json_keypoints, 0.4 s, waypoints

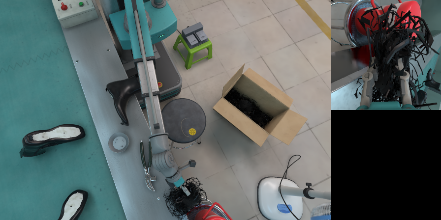R 953 -129 800, 75 22 -62, 61 9 78, 20. Camera 864 -187 1745, -29 13 -95, 40 92 0
{"arm": {"points": [862.3, -155.5, 874.4, 940.7, -130.5, 784.9, 965.0, -127.0, 815.9]}}

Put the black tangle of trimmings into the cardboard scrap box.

{"arm": {"points": [828.5, -31.1, 876.8, 906.5, 10.0, 794.0, 924.5, 13.9, 818.5]}}
